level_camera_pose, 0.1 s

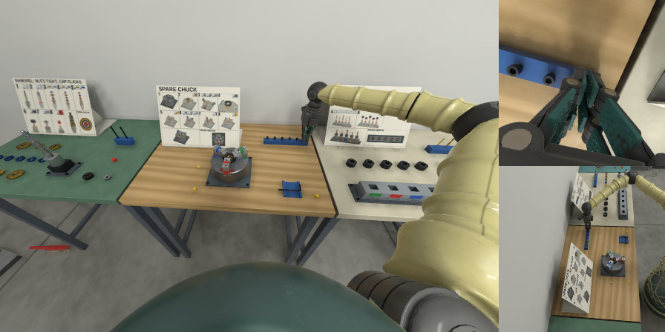R 297 515 736, 0 100 0, 100 0 -6, 4. Base. Head -15 45. Camera 1425, 0 71 71, 100 0 0
R574629434500600500600500494004 B500500500 E500500

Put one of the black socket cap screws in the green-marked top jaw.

R574625434500600500600500494000 E501500
